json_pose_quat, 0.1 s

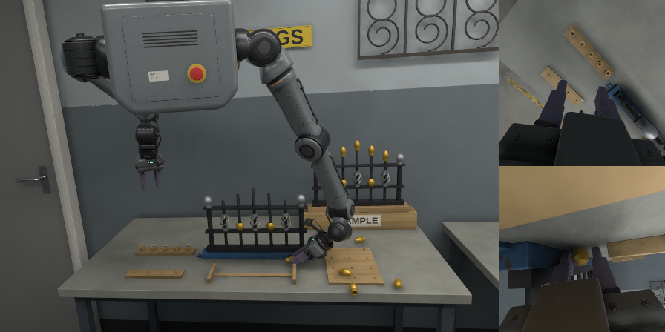R 183 -359 782, 37 70 -61, -91 42 -6, 31. L 344 162 1073, 19 7 -98, 37 -93 0, 44. Base. Camera -1088 -66 1468, 97 -11 -24, -12 -99 -6
{"right": {"position": [0.183, -0.359, 0.782], "rotation": [0.385, -0.495, 0.749, 0.212], "gripper": 0.031}, "left": {"position": [0.344, 0.162, 1.073], "rotation": [0.018, -0.977, -0.188, -0.098], "gripper": 0.044}, "base": [0.000, 0.000, 0.000]}

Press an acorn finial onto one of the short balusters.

{"right": {"position": [0.184, -0.352, 0.782], "rotation": [0.385, -0.495, 0.749, 0.213]}, "left": {"position": [0.344, 0.162, 1.074]}}
